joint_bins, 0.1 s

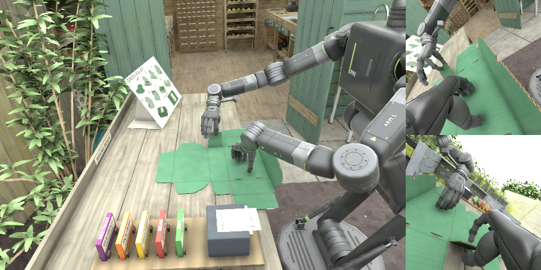R joints 54 23 -51 42 117 -68 -90, 573 -114 914, 6 45 -89, 15 88 45, 60, tips 15 6 124, 20 38 111, 4 123 122, -13 115 119, -28 95 107. L joints 52 31 -69 86 79 -55 -37, 453 50 877, 1 0 -100, -17 99 0, 59, tips 15 -14 124, 21 -89 125, 4 -89 125, -12 -88 122, -28 -89 109. Torso joints 393. Base. Camera 589 888 1519, 3 -86 -51, -100 0 -5

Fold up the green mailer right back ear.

135 123 121 122 120 123 134 159 128 128 128 128 128 128 128 128 128 128 128 128 128 128 128 128 128 128 128 128 128 128 172 128 128 128 128 128 128 128 128 128 128 128 128 128 128 128 128 128 128 128
